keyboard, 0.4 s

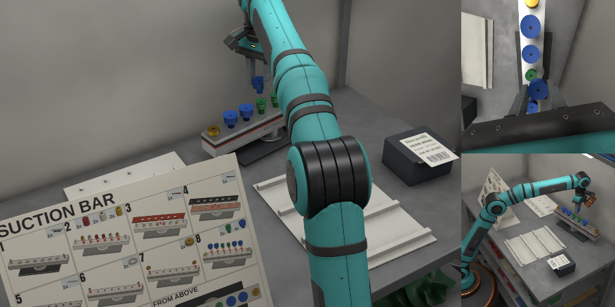R 40 680 1235, 0 100 0, -79 0 61, 36. Base. Camera 849, -3 59 81, 100 4 0

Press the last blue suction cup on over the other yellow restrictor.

> d80 f3 w49 x10
